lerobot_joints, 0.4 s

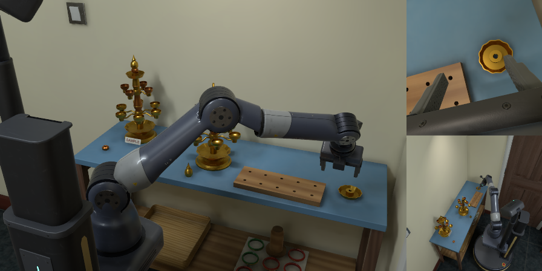R joints 65 58 39 29 70 -69, 440 -569 101, 51 -2 -86, -5 -100 0, 86. Torso joints 329. Base. Camera -704 -574 774, 83 33 -46, 36 -93 -1
{"j1.pos": 64.8, "j2.pos": 58.0, "j3.pos": 38.7, "j4.pos": 28.9, "j5.pos": 70.3, "j6.pos": -68.8, "grip.pos": 78, "t1.pos": 329.1, "forward.pos": 0.0, "left.pos": 0.0, "turn_left.pos": 0.0}

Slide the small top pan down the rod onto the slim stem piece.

{"j1.pos": 64.9, "j2.pos": 69.1, "j3.pos": 25.2, "j4.pos": 27.0, "j5.pos": 71.1, "j6.pos": -64.5, "grip.pos": 78, "t1.pos": 329.1, "forward.pos": 0.0, "left.pos": 0.1, "turn_left.pos": 0.0}
